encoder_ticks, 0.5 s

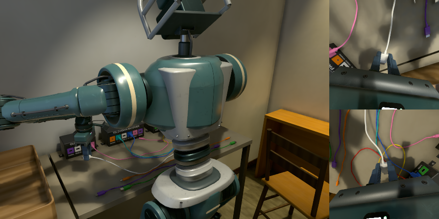R joints 86 60 -110 119 -103 71 -70, 373 -253 93, 0 0 -100, 75 66 0, 19. L joints 76 61 -100 122 -108 75 -64, 355 240 87, 0 0 -100, -79 61 0, 19. Torso joints 448. Base. Camera -525 467 609, 77 -54 -34, -58 -82 1
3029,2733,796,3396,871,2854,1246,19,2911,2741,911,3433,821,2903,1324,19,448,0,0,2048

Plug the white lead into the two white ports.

3025,2508,816,3288,908,2859,1151,0,2949,2678,902,3314,870,2894,1022,0,448,0,0,2048
